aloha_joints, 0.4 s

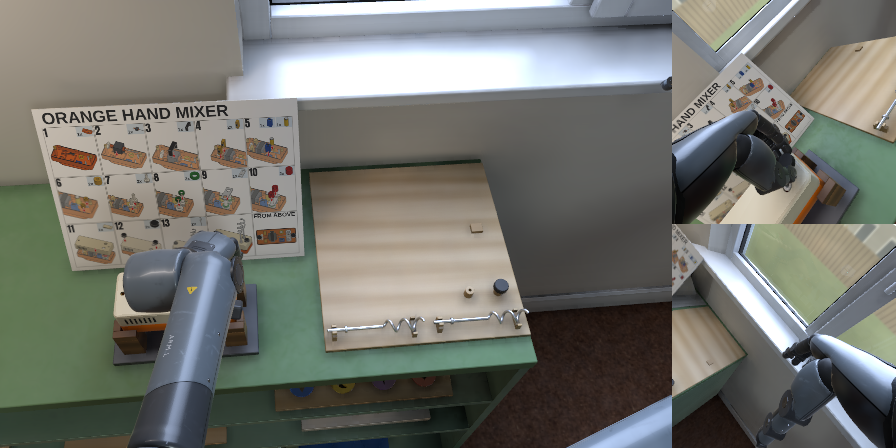R joints 25 90 27 107 -89 104 -157, 421 -331 405, 0 0 -100, 100 0 0, 96, tips 17 -13 122, 29 106 123, 6 107 125, -18 107 121. L joints 109 100 -115 113 116 -39 -18, 557 335 155, 0 -1 -100, -79 62 0, 16, tips 17 -31 123, 25 -64 124, 6 -63 124, -13 -42 57. Torso joints 602. Camera 104 381 1011, 48 -24 -84, -41 -91 4
[1.896, 1.745, -2.009, 1.976, 2.031, -0.678, -0.309, 0.17, 0.017, -0.031, 0.123, 0.025, -0.064, 0.124, 0.006, -0.063, 0.124, -0.013, -0.042, 0.057, 0.429, 1.574, 0.469, 1.862, -1.552, 1.813, -2.734, 1.00, 0.017, -0.013, 0.122, 0.029, 0.106, 0.123, 0.006, 0.107, 0.125, -0.018, 0.107, 0.121, 0.602]

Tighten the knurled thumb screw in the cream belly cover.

[1.745, 1.579, -1.824, 1.651, 2.486, -1.033, -1.121, 0.02, 0.019, -0.050, 0.117, 0.024, -0.055, 0.121, 0.006, -0.054, 0.120, -0.013, -0.042, 0.057, 0.428, 1.572, 0.471, 1.862, -1.553, 1.815, -2.735, 1.00, 0.017, -0.013, 0.122, 0.029, 0.106, 0.124, 0.006, 0.107, 0.125, -0.018, 0.107, 0.121, 0.602]
